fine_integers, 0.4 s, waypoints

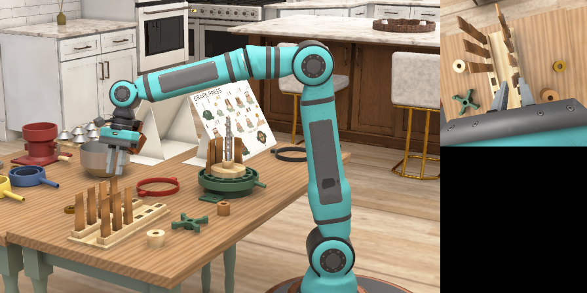R 651 285 159, 3 32 -95, 99 -12 0, 23. Camera -358 1987 798, 35 -89 -28, -93 -37 0
65122,28549,15867,-21721,-19222,-3531,2293

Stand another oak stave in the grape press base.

65179,28533,13690,-21781,-19188,-3654,2293
